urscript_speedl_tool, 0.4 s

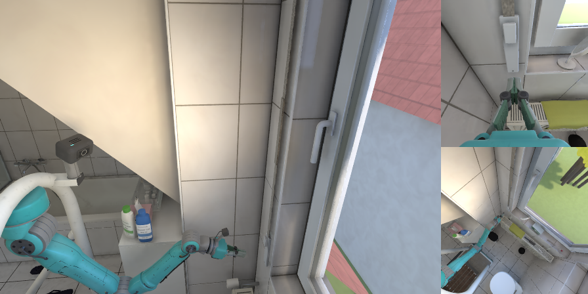R 97 859 765, 92 38 9, 10 0 -99, 0. Camera 1911, 0 42 91, 100 -1 0

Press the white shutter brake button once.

speedl(in_tool([0.110, 0.000, -0.016, 0.00, 0.71, 0.00]), a=5)
rq_move(254)
